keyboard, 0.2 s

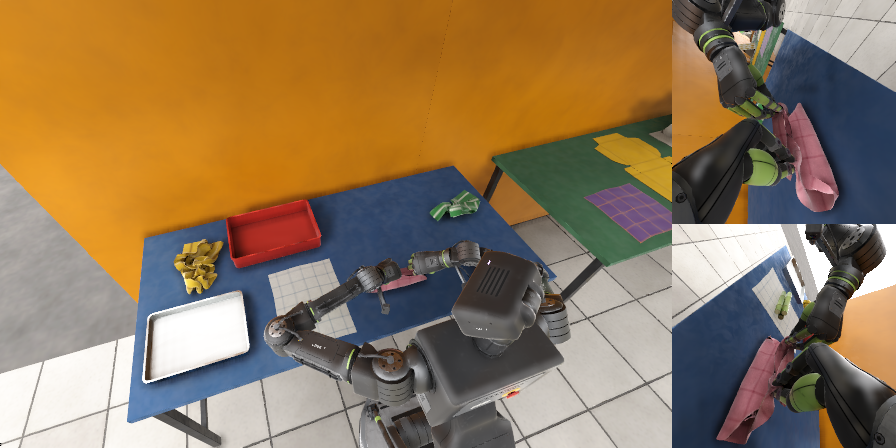R 275 994 656, -15 89 43, -98 -7 -20, 0, tips 15 39 125, 23 48 125, 4 48 125, -12 47 122, -27 49 109. L 162 1001 632, -13 89 44, -92 6 -39, 0, tips 15 -39 126, 22 -50 126, 2 -46 125, -12 -47 122, -28 -49 109. Base. Camera 1909, -1 74 67, 100 2 0

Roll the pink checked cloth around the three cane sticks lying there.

R> d4 f14 s11 i2 j1 L> d3 f11 s10 i2 j1
